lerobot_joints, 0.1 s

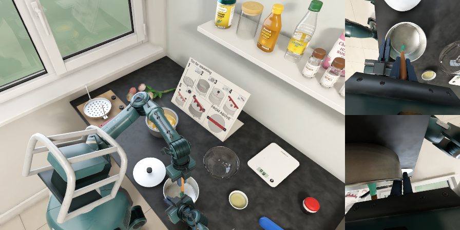R joints 103 43 -118 123 -40 30 113, 311 0 60, -25 76 -60, -95 -30 1, 5. L joints 107 23 -86 107 107 -89 7, 377 10 164, 2 -12 -99, 98 20 -1, 13. Torso joints 255. Base. Camera 155 -399 1091, 27 61 -75, 92 -39 1
{"right_j1.pos": 103.1, "right_j2.pos": 42.9, "right_j3.pos": -118.3, "right_j4.pos": 123.0, "right_j5.pos": -39.9, "right_j6.pos": 30.1, "right_j7.pos": 113.5, "right_grip.pos": 5, "left_j1.pos": 106.6, "left_j2.pos": 22.7, "left_j3.pos": -85.8, "left_j4.pos": 106.7, "left_j5.pos": 107.3, "left_j6.pos": -88.7, "left_j7.pos": 7.2, "left_grip.pos": 12, "t1.pos": 254.9, "forward.pos": 0.0, "left.pos": 0.0, "turn_left.pos": 0.0}

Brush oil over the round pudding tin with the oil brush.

{"right_j1.pos": 103.1, "right_j2.pos": 42.9, "right_j3.pos": -118.3, "right_j4.pos": 122.9, "right_j5.pos": -39.8, "right_j6.pos": 30.2, "right_j7.pos": 113.5, "right_grip.pos": 0, "left_j1.pos": 105.7, "left_j2.pos": 23.9, "left_j3.pos": -86.0, "left_j4.pos": 104.9, "left_j5.pos": 106.2, "left_j6.pos": -88.9, "left_j7.pos": 4.1, "left_grip.pos": 0, "t1.pos": 254.8, "forward.pos": -0.1, "left.pos": 0.0, "turn_left.pos": 0.0}
